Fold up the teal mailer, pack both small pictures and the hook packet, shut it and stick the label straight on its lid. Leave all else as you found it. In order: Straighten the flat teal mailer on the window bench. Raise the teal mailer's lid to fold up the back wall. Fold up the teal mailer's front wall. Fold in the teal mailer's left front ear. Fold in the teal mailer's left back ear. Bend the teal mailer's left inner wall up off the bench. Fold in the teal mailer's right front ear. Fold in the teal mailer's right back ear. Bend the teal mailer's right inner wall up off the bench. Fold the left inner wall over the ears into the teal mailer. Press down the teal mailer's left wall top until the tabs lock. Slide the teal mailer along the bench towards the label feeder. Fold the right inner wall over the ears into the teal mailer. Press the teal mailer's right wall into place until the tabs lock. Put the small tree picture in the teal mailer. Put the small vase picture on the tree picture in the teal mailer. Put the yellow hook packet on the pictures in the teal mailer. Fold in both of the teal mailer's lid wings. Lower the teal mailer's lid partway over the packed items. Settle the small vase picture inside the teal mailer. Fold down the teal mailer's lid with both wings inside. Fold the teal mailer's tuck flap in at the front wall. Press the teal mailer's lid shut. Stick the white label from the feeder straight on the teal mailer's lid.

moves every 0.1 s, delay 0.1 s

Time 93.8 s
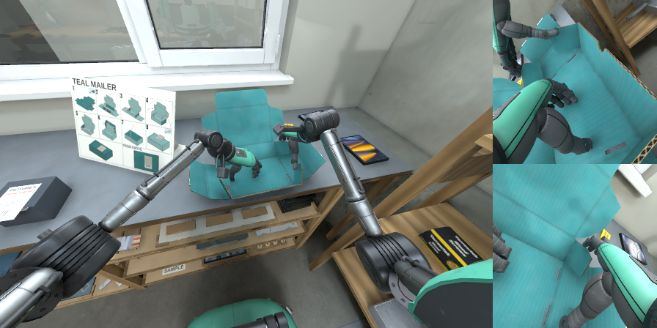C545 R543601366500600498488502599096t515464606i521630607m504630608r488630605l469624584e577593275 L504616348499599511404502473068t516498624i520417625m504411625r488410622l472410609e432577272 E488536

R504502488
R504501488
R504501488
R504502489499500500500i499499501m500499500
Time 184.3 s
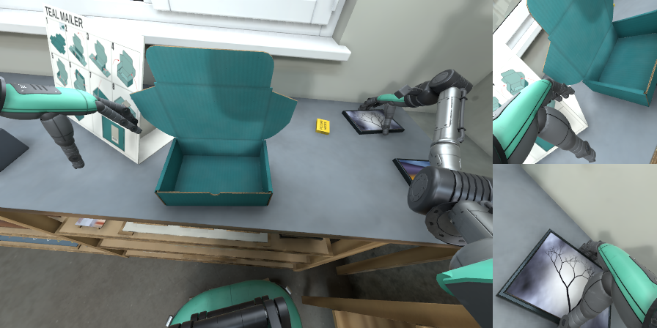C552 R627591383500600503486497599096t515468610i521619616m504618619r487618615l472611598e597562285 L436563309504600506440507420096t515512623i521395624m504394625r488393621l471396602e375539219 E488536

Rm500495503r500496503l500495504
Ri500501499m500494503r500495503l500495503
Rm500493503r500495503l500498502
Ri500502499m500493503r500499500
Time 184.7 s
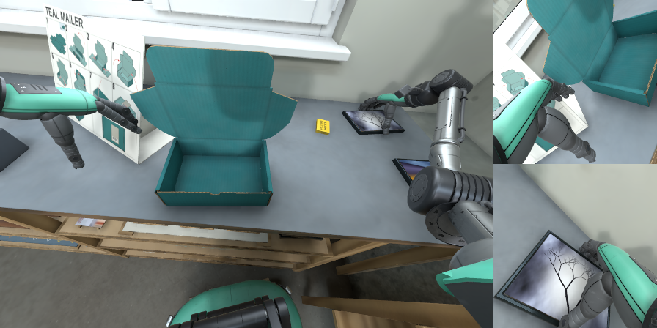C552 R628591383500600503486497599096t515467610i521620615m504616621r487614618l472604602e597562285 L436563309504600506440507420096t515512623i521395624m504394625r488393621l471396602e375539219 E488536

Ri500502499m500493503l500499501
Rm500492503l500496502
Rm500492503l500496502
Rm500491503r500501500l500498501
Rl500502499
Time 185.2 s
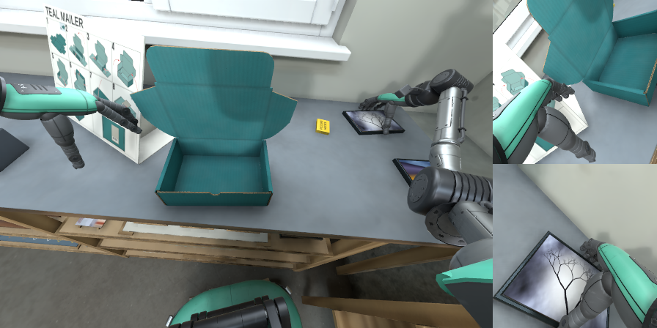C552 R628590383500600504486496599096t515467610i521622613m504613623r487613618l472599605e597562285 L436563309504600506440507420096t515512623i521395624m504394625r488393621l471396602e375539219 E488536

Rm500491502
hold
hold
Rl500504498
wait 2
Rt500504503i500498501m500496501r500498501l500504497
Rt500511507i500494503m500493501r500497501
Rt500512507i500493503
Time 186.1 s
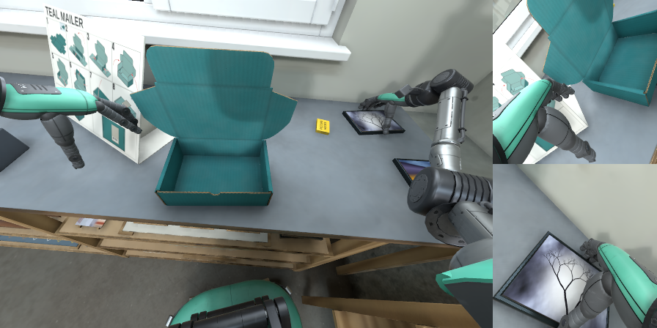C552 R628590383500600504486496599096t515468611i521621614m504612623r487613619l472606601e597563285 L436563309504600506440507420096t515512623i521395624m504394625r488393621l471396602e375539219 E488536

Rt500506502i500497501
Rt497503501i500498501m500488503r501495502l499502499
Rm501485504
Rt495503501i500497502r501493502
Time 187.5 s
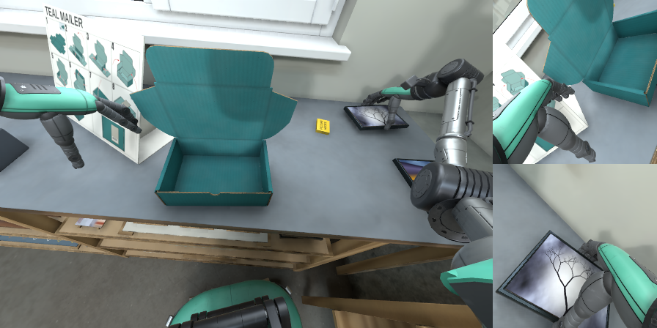C552 R627585383500600503486497599096t517476617i521616616m504615623r487615617l471607600e597560286 L436563309504600506440507420096t515512623i521395624m504394625r488393621l471396602e375539219 E488536

hold
Ri500493503r501490503
hold
R501499500t495507502m502479504r501489504
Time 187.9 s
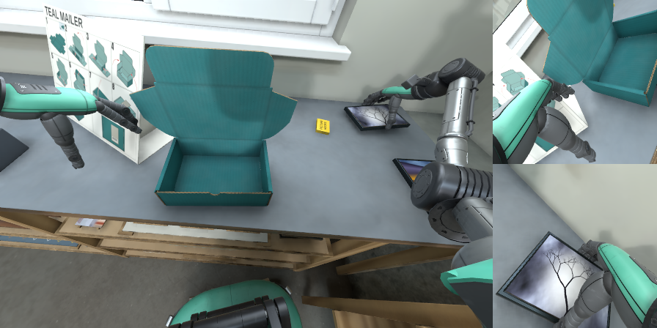C552 R627585383500600503486497599096t515475617i521615617m504614623r488614617l471607600e597560286 L436563309504600506440507420096t515512623i521395624m504394625r488393621l471396602e375539219 E488536

hold
hold
Rt495508502m501480503r501488504
hold
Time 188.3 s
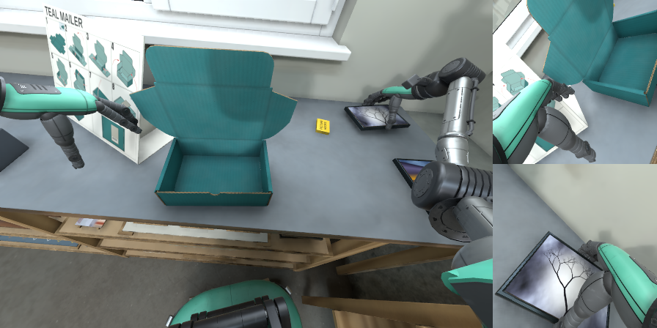C552 R628585383500600503486497599096t516475617i521615617m504614623r488614618l471607600e597560286 L436563309504600506440507420096t515512623i521395624m504394625r488393621l471396602e375539219 E488536

R500498496
R499489480r501487504
R494480463e506528477
R478475465500501500500
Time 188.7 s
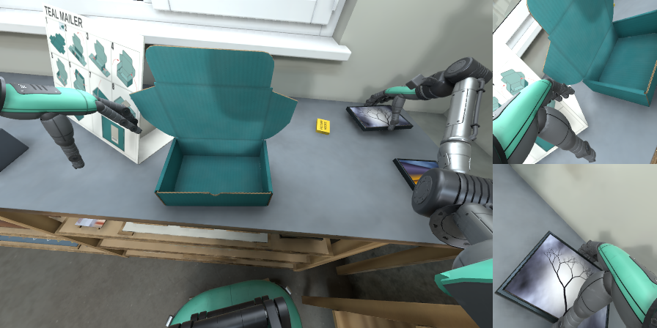C552 R627582378500600503486497599096t517475617i521615617m504614623r488613618l471607600e598562284 L436563309504600505440507420096t515512623i521395624m504394625r488393621l471396602e375539219 E488536

R460477478
R448480494500501501500
R443484503500501501500
R442486508500502501500
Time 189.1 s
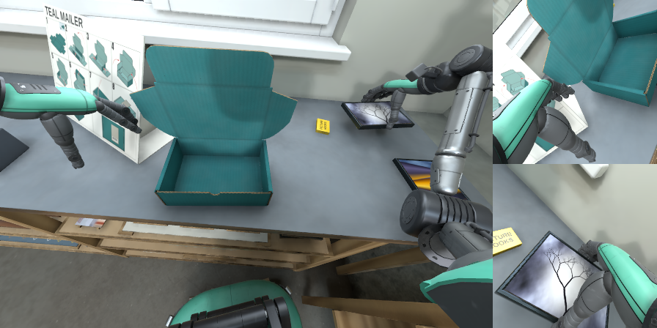C552 R611574371500600504488496599096t517475617i521615617m504614623r488613619l471607600e596572278 L436563309504600506440507420096t515512623i521395624m504394625r488393621l471396602e375539219 E488536

R443486508
R443486508501501500500
R443486509501501500500
R443486509501502501500
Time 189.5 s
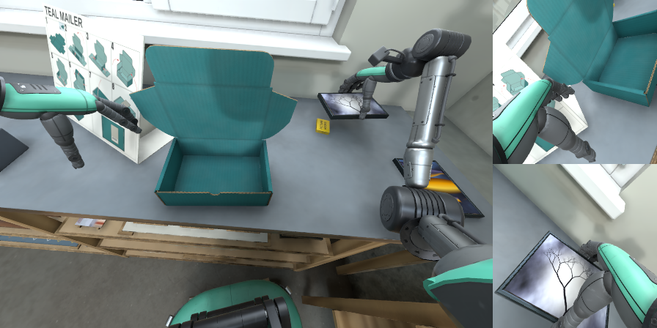C552 R588568374500600504490496599096t517475617i521615617m504614623r488613619l471607600e588574282 L436563309504600506440507420096t515512623i521395624m504394625r488393621l471396602e375539219 E488536

R448487508
R466491504
hold
R499499500
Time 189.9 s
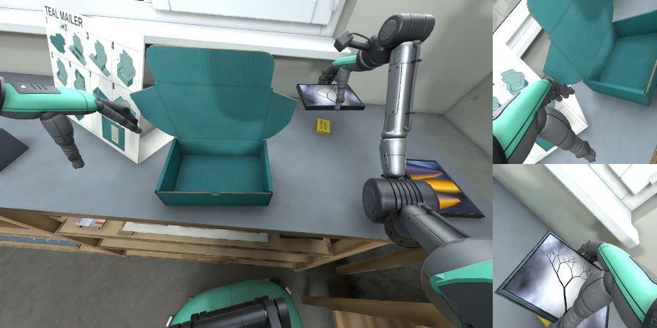C552 R571564376500600505492495600096t517475617i521615617m504614623r488613619l471607600e581573288 L436563309504600505440507420096t515512623i521395624m504394625r488393621l471396602e375539219 E488536

hold
Rt493509502i500494502m502479503r501487504
hold
R500501500 L500501500
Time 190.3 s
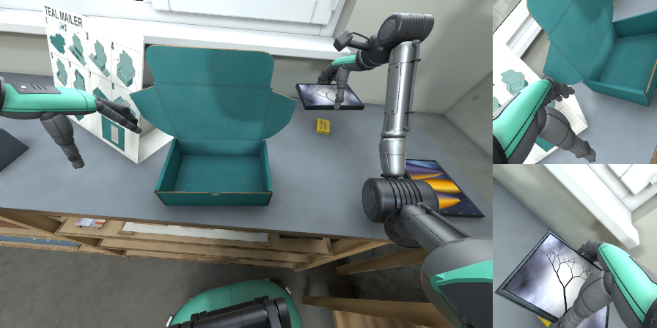C552 R570564377499600505492495600096t517475617i521615617m504614623r488613619l471607600e580573288 L436563309504600506440507420096t515512623i521395624m504394625r488393621l471396602e375539219 E488536

Re498498497 Le500497498
Re498494494 L500501500e501492497
R500499499e499490491 Le502488495
Re499488488 Le502486494
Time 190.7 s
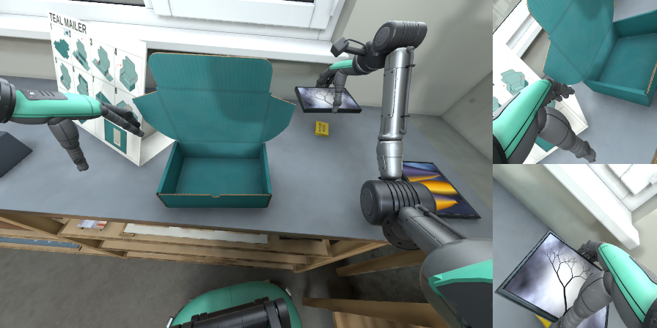C551 R570567378499600505492495600096t517475617i521615617m505614623r488613619l471607600e579575288 L435566310504600506440507420096t515512623i521395624m504394625r488393621l471396602e375540220 E488536

Re499485487 Le503484494
Re499483486 Le503482494
R501502499e499483486 Le503482494
R500501499e499483487 Le503482495
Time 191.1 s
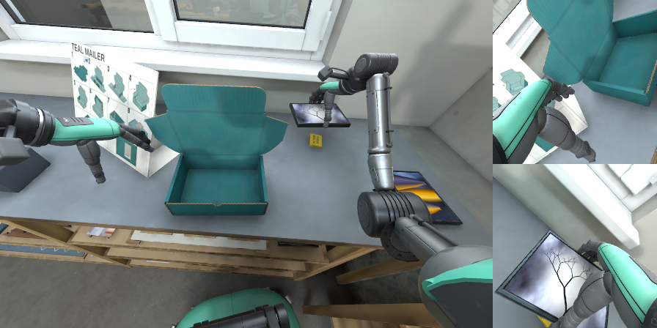C548 R569578383499600505492495600096t517475617i521615617m505614623r488613619l471607600e578579288 L434577315504600505441507420096t515512623i521395624m504394625r488393621l471396602e375544222 E488536

R500500499e499484489 Le503484496
Re499485491 L499500500e503486496
R500499499e499488493 L499499500e502489497
Re499491495 Le501492498
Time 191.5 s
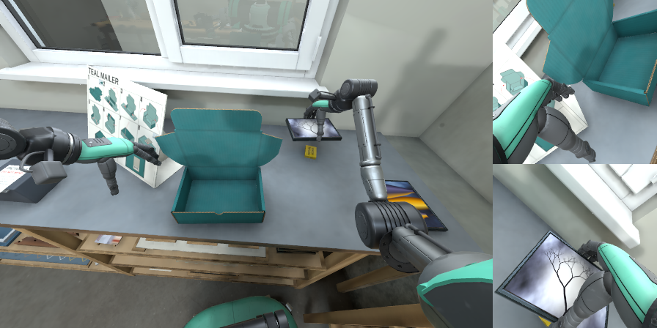C546 R568588387499600505491495600096t517475617i521615617m505614623r488613619l471607600e577582288 L433586319504600506441507420096t515512623i521395624m504394625r488393621l471396602e376547224 E488536

L500499499
hold
hold
hold
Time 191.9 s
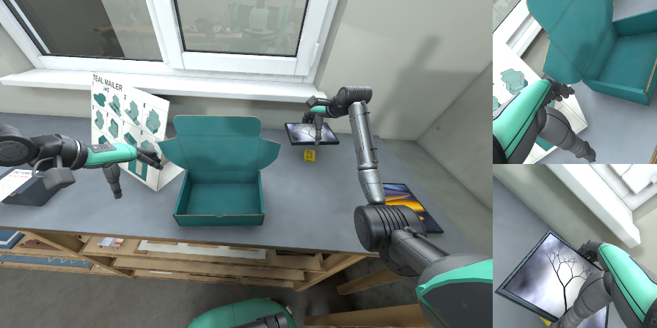C546 R568590388499600505491495600096t517475617i521615617m505614623r488613619l471607600e576582288 L433589320504600505441507420096t515512623i521395624m504394625r488393621l471396602e376547225 E488536

hold
hold
B499503498
B497512492
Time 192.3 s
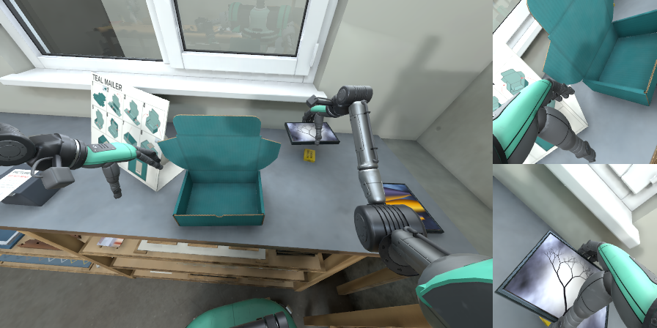C546 R568590388499600505491495600096t517475617i521615617m505614623r488613619l471607600e576582288 L433588320504600506441507420096t515512623i521395624m504394625r488393621l471396602e376547225 E488536

B495525483
B492537475
L496500498 B490545469
B490549467
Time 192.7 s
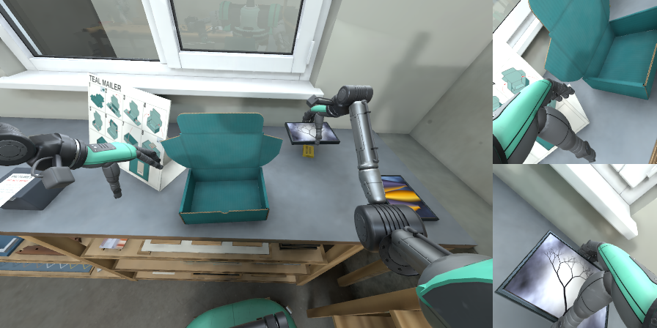C546 R568590388499600505491495600096t517475617i521615617m505614623r488613619l471607600e577582289 L433588320504600505441506420096t515512623i521395624m504394625r488393621l471396602e377547224 E488536

B491548467
Ri501493502m501479503 B491542471
B493532478
B496519487
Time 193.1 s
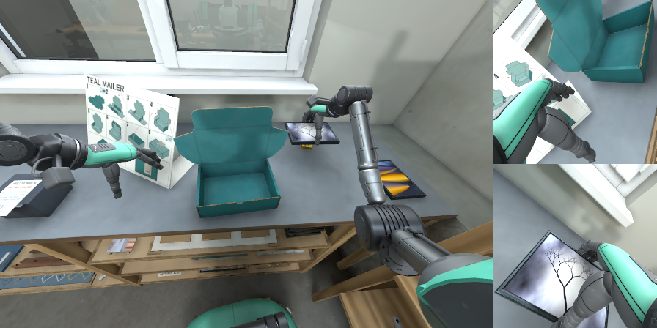C546 R568589388499600505491495599096t517475617i522615617m505614623r488613619l471607600e578582289 L433588320504600506441507420096t515512623i521395624m504394625r488393621l471396602e378547225 E488536

hold
hold
hold
hold
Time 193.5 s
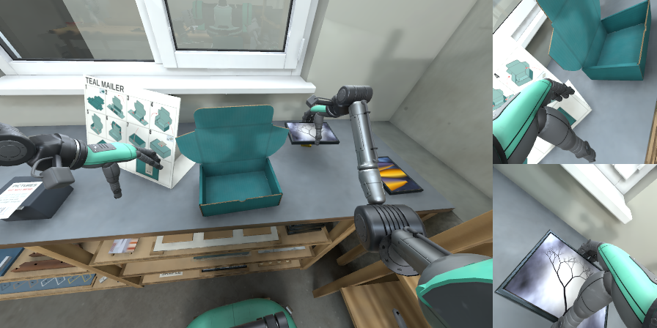C546 R568590388499600505491495600096t517475617i522615617m505614623r488613619l471607600e576582287 L433588320504600505441507420096t515512623i521395624m504394625r488393621l471396602e375547224 E488536

hold
hold
hold
hold
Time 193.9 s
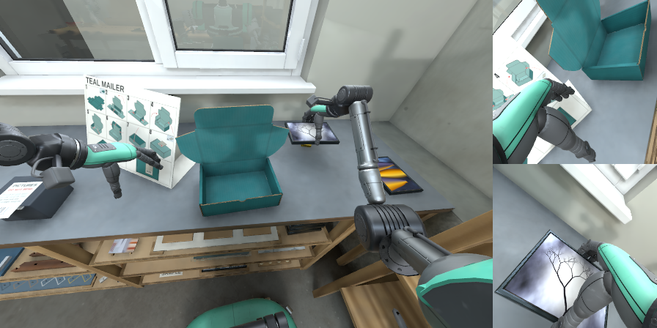C546 R568589388499600505491495599096t517475617i522615617m505614623r488613619l471607600e576582288 L433588320504600506441507420096t515512623i521395624m504394625r488393621l471396602e376547225 E488536

hold
hold
R502499477500498500500 L515501493500504500500
R504499454500496500500 L532502487500508500500
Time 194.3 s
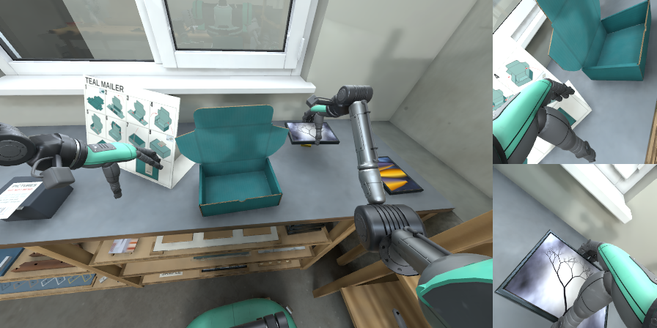C546 R568589388499600505491495599096t517475617i522615617m505614623r488613619l471607600e576582288 L433588320504600506441507420096t515512623i521395624m504394625r488393621l471396602e376547225 E488536

R505499441500495500500 L542503483500510500500
R505498441500494500500 L539502484500510500500
R503499442499494500500 L524502490
R501500442499494500500i500492503m501480503
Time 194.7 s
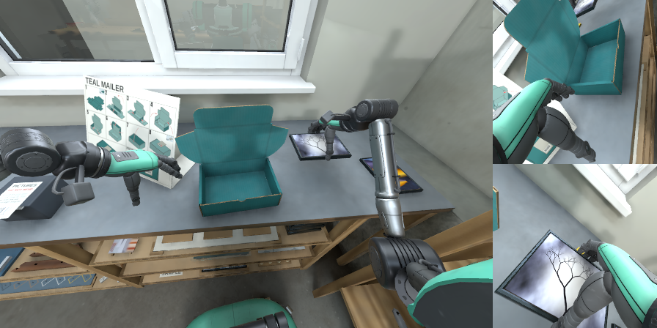C546 R569589365499600506484494599096t517475617i522615617m505614623r488613619l471607600e582591273 L448589314504600505430507429096t515512623i521395624m504394625r488393621l471396602e377550228 E488536

R494499443500495500500
R484499447501496501500e495516462 L500499499
R470499460501497501500
R459499474502498501500
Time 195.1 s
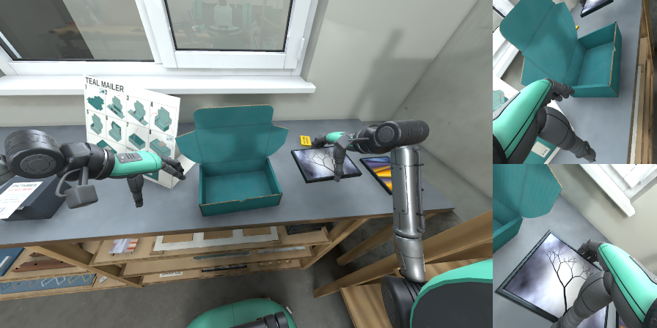C546 R565589343498600508478492597096t517475617i522615617m505614623r488613619l471607600e584598256 L449589313505600505430507429096t515512623i521395624m504394625r488393621l471396602e377551229 E488536

R449499488503499501500
R444499497503500501500
R442499500503501501500
R442499499504501501500
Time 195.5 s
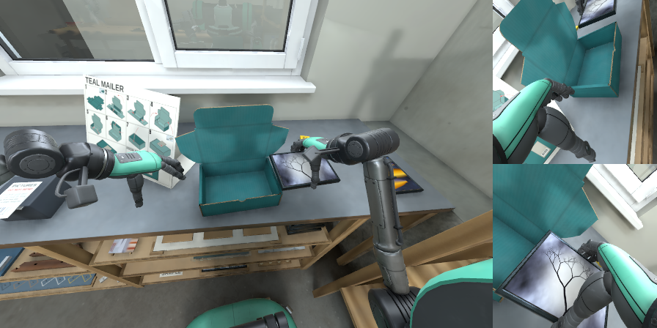C546 R545589339498599512477488597096t517475617i522615617m505614623r488613619l471607600e578602253 L449589313505600505430507429096t515512623i521395624m504394625r488393621l471396602e377551229 E488536

R443499496505501501500
R443500493505500502500
R443501490505500502500
R443502489505500502500e486500506
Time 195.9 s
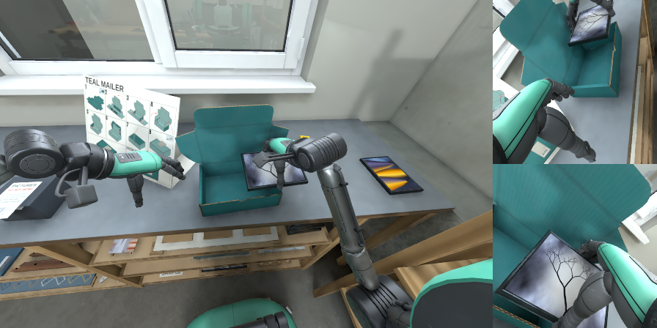C546 R521589338496598518479481596096t517475617i522615617m505614623r488613619l471607600e569603256 L449589313505600505430507429096t515512623i521395624m504394625r488393621l471396602e377551229 E488536

R444502490506500502500e489498510
R448503493506499502500e494496516
R466502496504499501500e497497513 L500500500
R487500499e500498507
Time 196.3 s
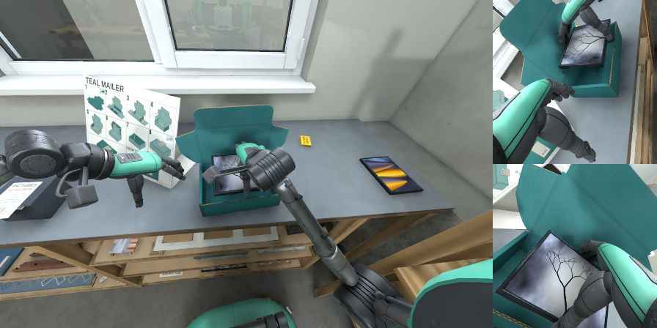C546 R499591334494596526479473594096t517475617i522615617m505614623r488613619l471607600e564603260 L449589313505600505430507429096t515512623i521395624m504394625r488393621l471396602e377551229 E488536

Re501499501
hold
hold
R500500500
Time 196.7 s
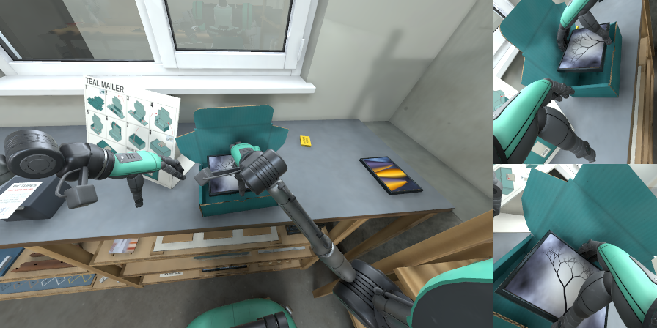C546 R498591334494596527479473594096t517475617i522615617m505614623r488613619l471607600e564602262 L449589313505600505430507429096t515512623i521395624m504394625r488393621l471396602e377551229 E488536

R500500501t494509503i500491504r501487504
R500501501
hold
hold
hold
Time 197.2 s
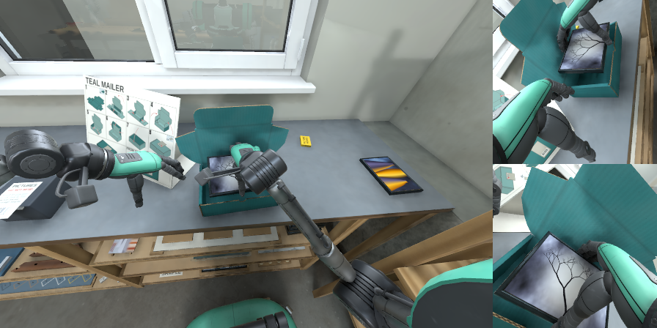C546 R498591335494596527479473594096t517474616i522614618m505613624r488613619l471607600e564602262 L449589313505600505430507429096t515512623i521395624m504394625r488393621l471396602e377551229 E488536

R500505501501500500500
R500510502 L502500501500502500500
R499514503501500500500 L514501505500507500500
R499513503501500501500 L526502510500513500500
R500514502 L533503513500516500500
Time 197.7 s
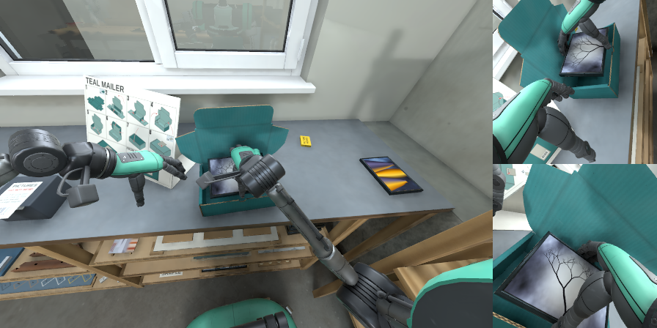C546 R498595336494596528479472594096t517474616i522614618m505613624r488612619l471607600e565602260 L451590314505600505427507432096t515512623i521395624m504394625r488393621l471396602e378552231 E488536

R501514500 L533505513500516500500
R500514497 L528515511500513500500
R500513497499500500500 L522525508500510500500
R500514498498500499500 L515533504
